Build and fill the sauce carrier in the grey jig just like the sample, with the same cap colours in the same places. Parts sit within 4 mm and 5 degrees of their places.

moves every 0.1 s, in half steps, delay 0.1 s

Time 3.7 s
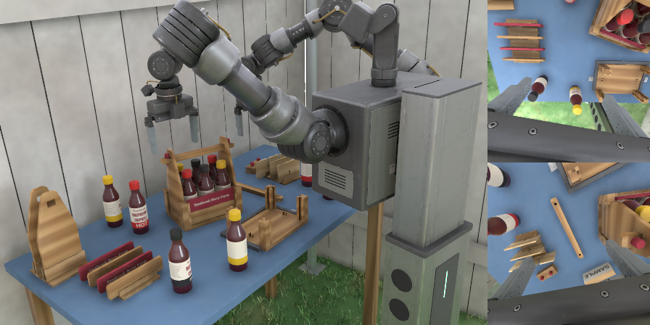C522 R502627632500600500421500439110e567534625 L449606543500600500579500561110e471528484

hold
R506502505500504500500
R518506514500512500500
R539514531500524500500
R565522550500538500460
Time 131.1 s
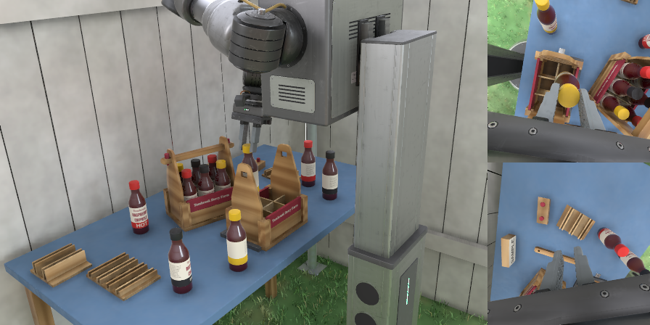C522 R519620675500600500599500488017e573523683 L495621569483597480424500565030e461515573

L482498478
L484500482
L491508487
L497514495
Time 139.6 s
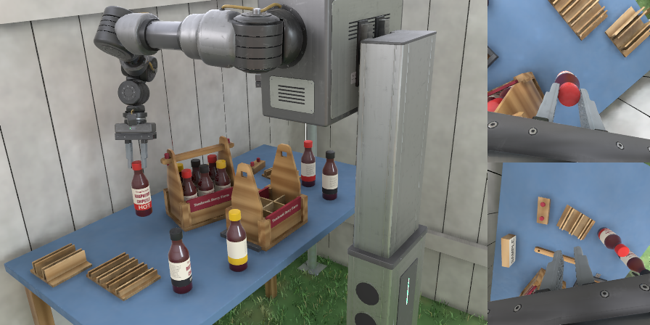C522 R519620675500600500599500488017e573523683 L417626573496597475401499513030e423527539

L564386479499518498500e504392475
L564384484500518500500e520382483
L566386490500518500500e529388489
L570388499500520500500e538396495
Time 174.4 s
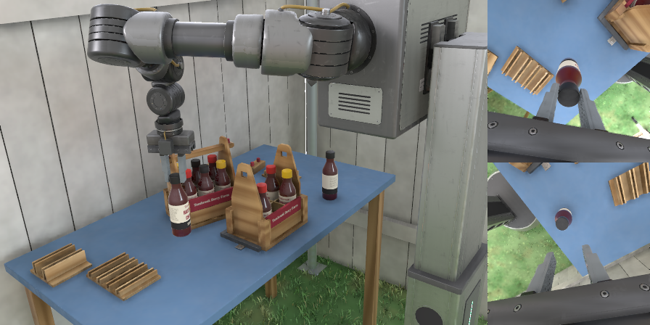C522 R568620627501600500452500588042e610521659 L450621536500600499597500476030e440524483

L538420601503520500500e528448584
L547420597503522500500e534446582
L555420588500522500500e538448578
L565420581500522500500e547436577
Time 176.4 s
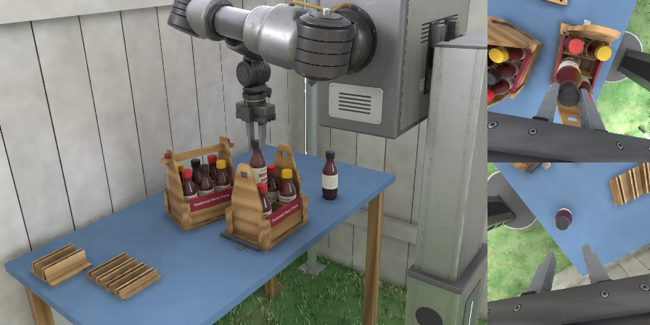C522 R568620627500600500452500588042e610521659 L503621578500600500576500435030e470522536

hold
hold
L499508498
L499518498499500498500
L499524498
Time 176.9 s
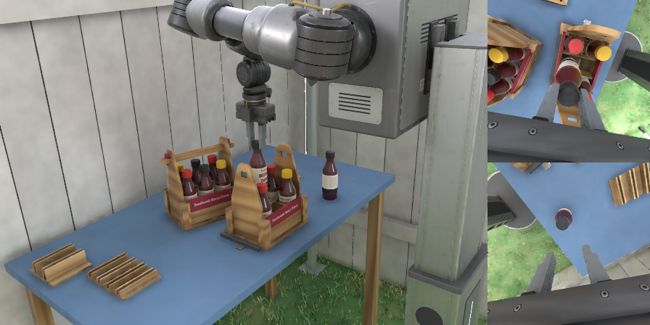C522 R568620627500600500452500588042e610521659 L503623578500600500576500435030e469524536

L500524500
L500530500
L500538500
L502548499
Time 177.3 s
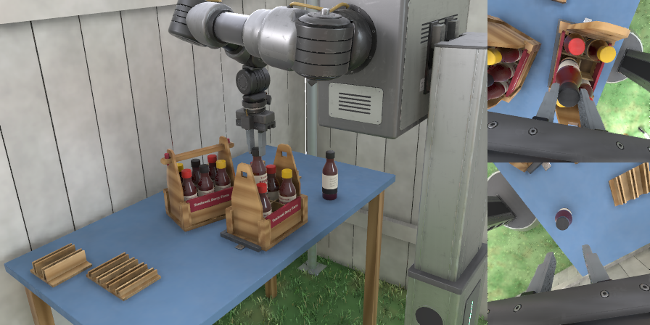C522 R568620627500600500452500588042e610521659 L502629578501600500576499435030e470529537

L502556499
L502560499
L502558499e509540506
L500544497
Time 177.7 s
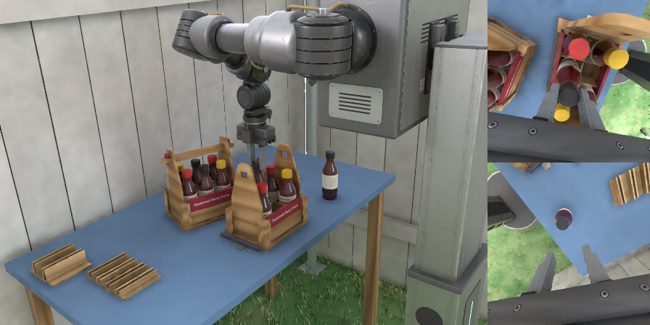C522 R568620627500600500452500588042e610521659 L503641578501600500576499435030e471539538

L500526500
L500510500
hold
hold
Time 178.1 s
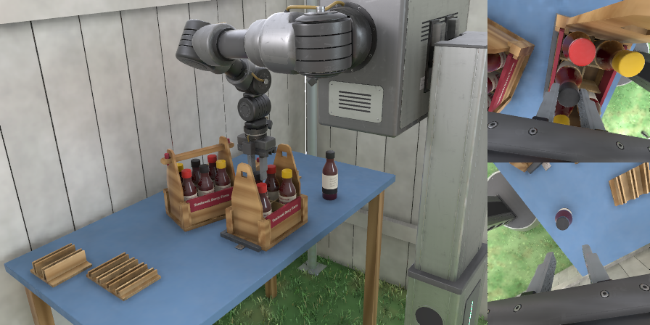C522 R568620627500600500452500588042e610521659 L503646578501600500576499435030e472541539

hold
L500500500500500500512
hold
hold
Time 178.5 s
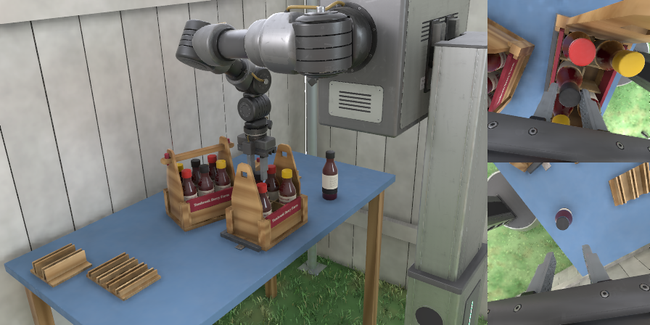C522 R568620627500600500452500588042e610521659 L502646578501600500576499435042e472541539

hold
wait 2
R498510497 L500484500
R493526493 L499464498
R485548486500502500500 L493436493
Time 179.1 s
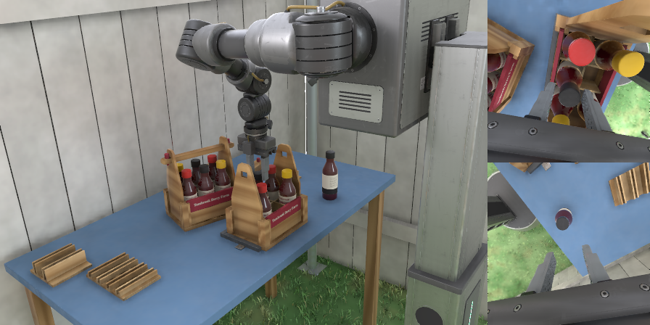C522 R568621627500600500452500588042e608523659 L503644578501600500576499435042e471539538

R481566480 L484420482500498500500
R479570478 L465410458500494500500e456424455
R484564482500502500510 L446414435500490500500e444424435
R492544489 L431434417500490500500e435438416
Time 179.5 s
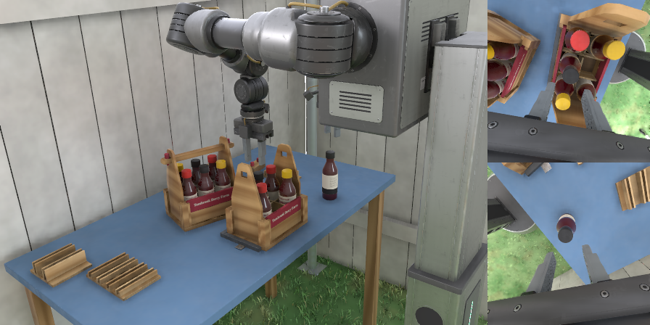C522 R564634624501600500453500588042e600533659 L498628573500600501578500437042e463525530

R495526493 L424454407499488498500
R499512496 L419478400497488500500
R499504498500500503500 L416492400498488501500
L416500400498488501500
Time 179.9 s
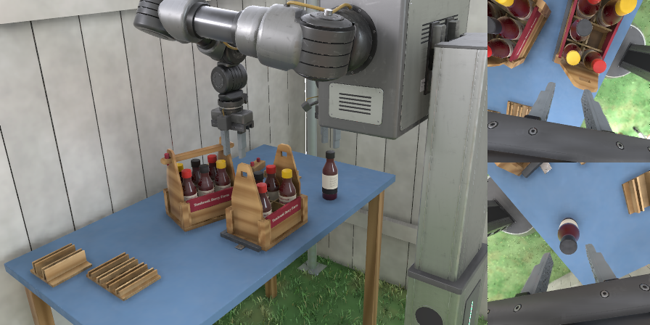C522 R563639622501600500454500589052e599536659 L483620554500600500582500443042e450520509

L415498401499488498500e454494383
L415498398499486498500e461490376
L416500400500486500500e470494379
L416500400498488501500
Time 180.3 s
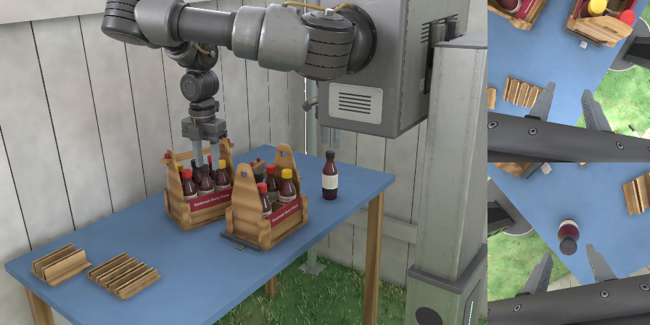C522 R563639622500600500454500589052e600537659 L465620534501600500587499451042e441519484

L419498403498488501500e485512378
L427500412500488500500e491524381
L441500427500490500500
L456500448
